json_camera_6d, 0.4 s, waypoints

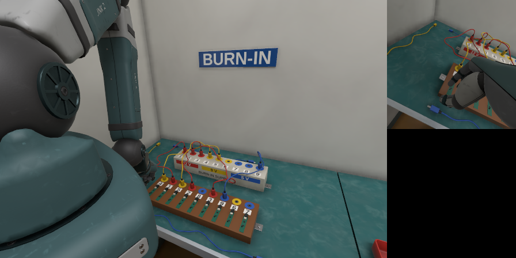R -180 195 655, -32 84 43, 49 -24 84, 15, tips 15 26 124, 15 67 125, 7 44 74. Base. Camera 508, -6 -92 -39
{"arm": {"position": [-0.180, 0.195, 0.655], "rotation": [-0.811, -0.478, 0.338, 0.492, -0.243, 0.836], "gripper": 0.015, "thumb": [0.015, 0.026, 0.124], "index": [0.015, 0.067, 0.125], "middle": [0.007, 0.044, 0.074]}, "base": [0.000, 0.000, 0.000]}

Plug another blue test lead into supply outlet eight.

{"arm": {"position": [-0.183, 0.213, 0.650], "rotation": [-0.734, -0.616, 0.285, 0.562, -0.316, 0.764], "gripper": 0.015, "thumb": [0.015, 0.026, 0.124], "index": [0.015, 0.067, 0.125], "middle": [0.007, 0.044, 0.075]}, "base": [0.000, 0.000, 0.000]}
